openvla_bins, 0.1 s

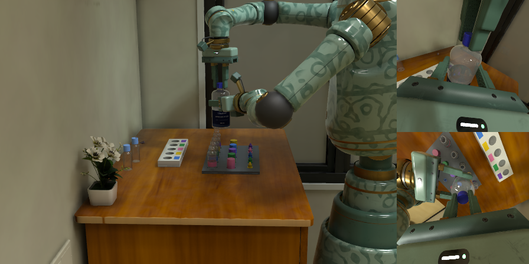R 73 -159 1672, 3 97 25, -87 -10 49, 24. L 74 -101 1690, -50 -7 86, 86 -15 49, 59. Base. Camera 520, -2 -97 -25

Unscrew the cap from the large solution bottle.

128 128 128 128 128 128 33 128 128 128 128 128 128 124 128 128 128
